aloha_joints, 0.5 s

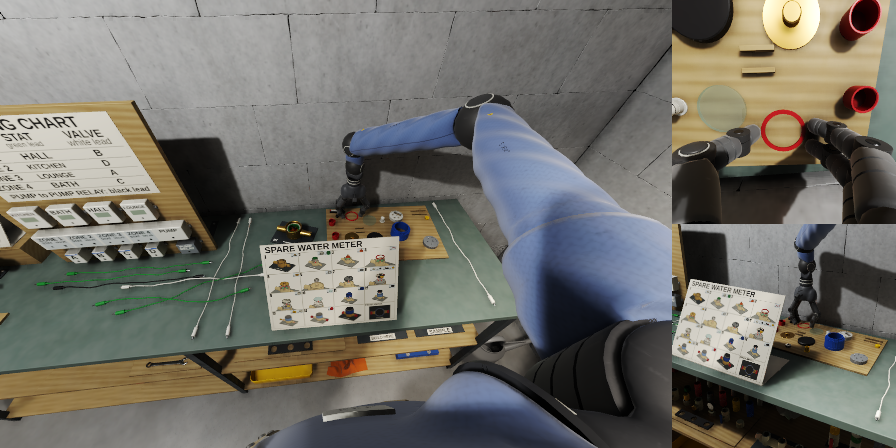R joints 89 32 -119 69 -61 9 58, 912 -327 31, 0 0 -100, 31 95 0, 60, tips 0 -42 177, 15 40 178, -15 40 178. Torso joints 828. Base. Head -16 46. Camera 136 -29 824, 66 -19 -72, -28 -96 0
[1.554, 0.552, -2.081, 1.208, -1.070, 0.156, 1.019, 0.39, 0.000, -0.042, 0.177, 0.015, 0.040, 0.178, -0.015, 0.040, 0.178, 0.828, 0.000, 0.000, 0.000, -0.279, 0.803]

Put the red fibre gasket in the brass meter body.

[1.554, 0.551, -2.081, 1.208, -1.070, 0.155, 1.020, 0.23, 0.000, -0.031, 0.176, 0.015, 0.031, 0.178, -0.015, 0.030, 0.178, 0.828, 0.000, 0.000, 0.000, -0.277, 0.803]
